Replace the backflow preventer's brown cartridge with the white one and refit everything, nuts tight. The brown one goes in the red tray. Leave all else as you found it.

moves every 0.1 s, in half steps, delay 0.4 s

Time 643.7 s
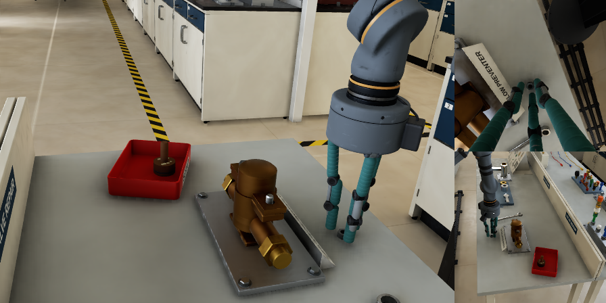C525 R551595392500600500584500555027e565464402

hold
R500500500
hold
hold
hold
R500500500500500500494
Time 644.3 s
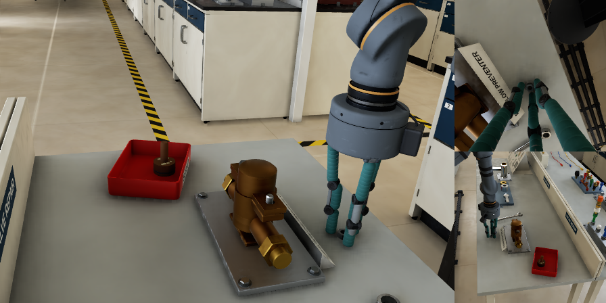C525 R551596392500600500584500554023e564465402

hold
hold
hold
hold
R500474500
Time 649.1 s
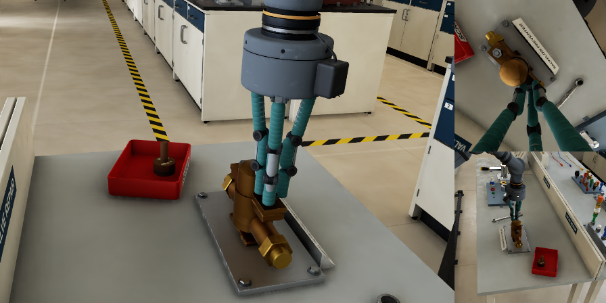C525 R520573378499600500595501532016e560466406

R500494500
hold
hold
R500500500500500500492
hold
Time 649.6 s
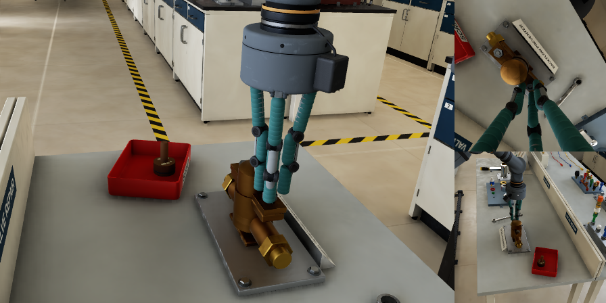C525 R520571378500600500595500532020e560465406

hold
hold
hold
R500508500
R500514500500506500500
R500512500500544500500
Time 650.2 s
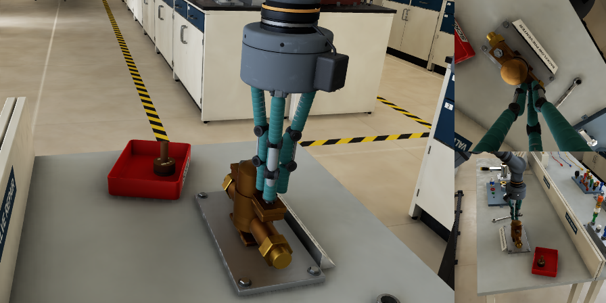C525 R520571378500600500595500532012e561465407

R500512500500586500500
R500512500500606500500
R500512500500610500500
R500512500500610500500
R500512500500610498500
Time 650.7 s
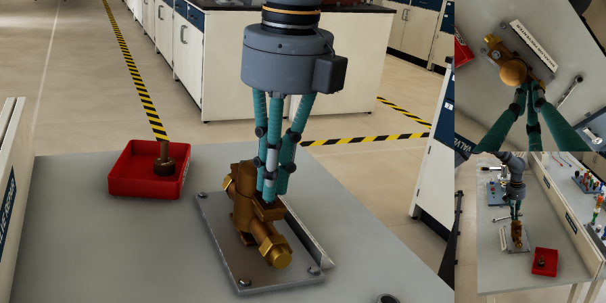C525 R520571378500600500596500526012e560465406

R500512500500610498500
R500512500500610500500
R500512500502612500500e511510486
R500512500500610500500e509512486
R500512500500610500500
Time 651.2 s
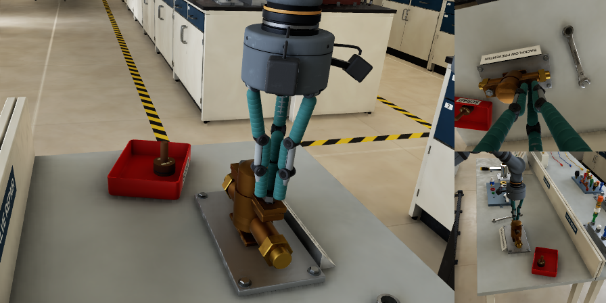C525 R520572378500600500569500428012e562465405

R500512500500610500500
R500512500500610500500
R500512500500610500500
R500512500500610500500
R500512500500610500500
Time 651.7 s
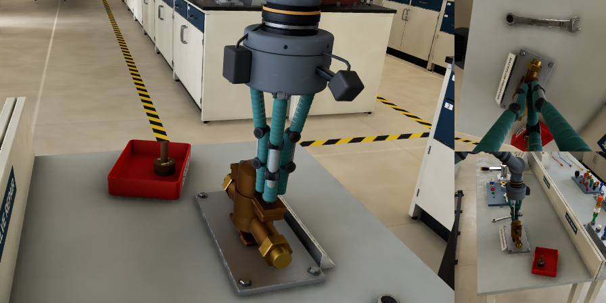C525 R520572378499600500485500401012e564467402

R500512500502610500500
R500512500502612498500
R500512500500610500500
R500512500500610500500
R500512500500610500500
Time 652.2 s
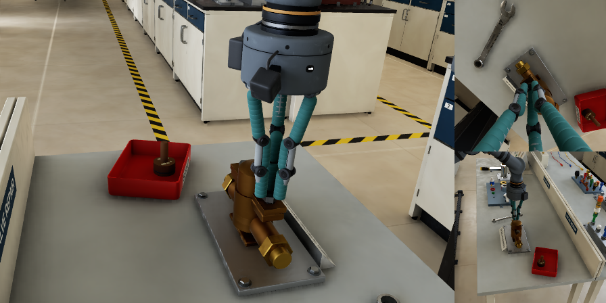C525 R520572378499600499408499460012e566468401

R500512500500602500500
R500512500502564500500
R500512500502526498500
hold
R500512500500500500500
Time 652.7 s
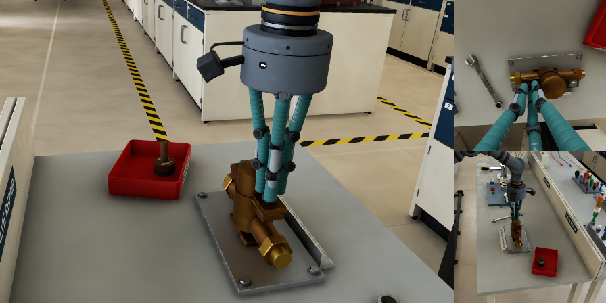C525 R520572378500600500418500557012e567471400

hold
hold
R500504500
R500498500500492498500
R500496500500456500500
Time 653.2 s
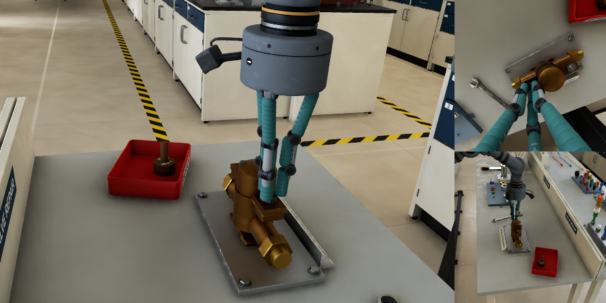C525 R520572378500600500446500584012e568471400

R500498500500416500500
R502498500500396500500
R500500500500392500500
R498500500500392500500
R500500500500392498500
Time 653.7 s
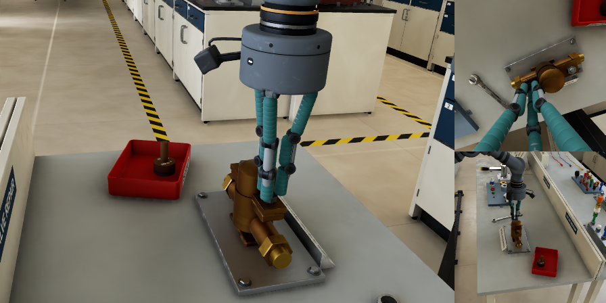C525 R520571378500600500435500576012e568471400

R500500500500392498500
R500500500500392500500
R500500500500392500500
R502500500500394498500e498500502
R500500500500394498500
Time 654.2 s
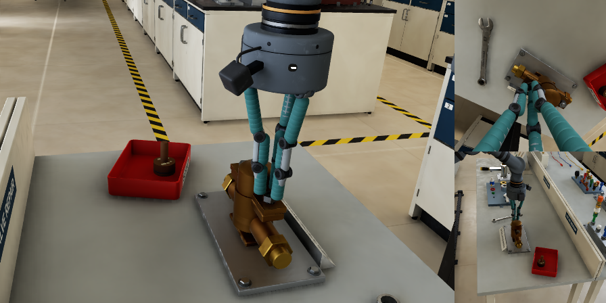C525 R520571378500600500400500497012e566468401

R500502498500392498500
R500500500500392500500
R500500502498392500500
R500500500498392498500
R500500500500392498500
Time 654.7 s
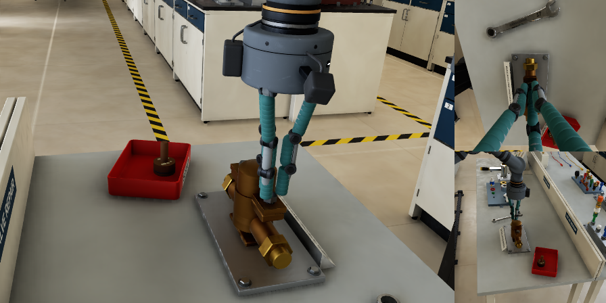C525 R520571378500600500457500410012e565467402

R498500500500392500500
R500500500500392500500
R502500500500394498500
R500500500500392498500
R498502500500392500500
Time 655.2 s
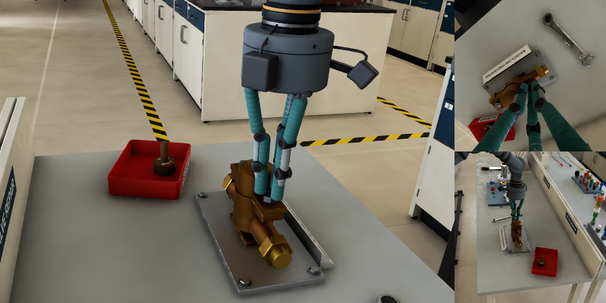C525 R520571378500600500554500416012e563465404

R500502500500392500500
R500500500500394500500
R500498500500394498500
R500500500500392498500
R500500500500392500500
